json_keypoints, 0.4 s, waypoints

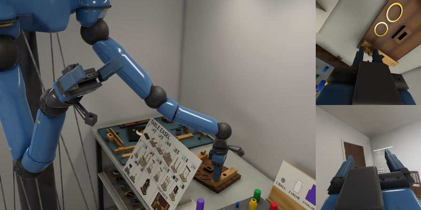R 528 -278 731, 80 -11 59, -14 -99 0, 94. L 593 415 73, 0 0 -100, -16 99 0, 29. Base. Camera 983 -799 943, -47 79 -40, 85 52 3
{"right": {"points": [432.0, -264.7, 660.0, 536.1, -222.1, 730.7, 519.8, -334.9, 730.9]}, "left": {"points": [592.8, 414.8, 193.0, 588.7, 439.1, 73.0, 596.5, 390.7, 72.9]}, "base": [0.0, 0.0, 0.000]}

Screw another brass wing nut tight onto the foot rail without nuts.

{"right": {"points": [432.1, -264.6, 660.0, 536.3, -222.0, 730.6, 519.9, -334.8, 730.8]}, "left": {"points": [592.8, 414.8, 192.9, 591.0, 424.8, 72.9, 594.2, 405.0, 72.9]}, "base": [0.1, 0.0, 0.000]}
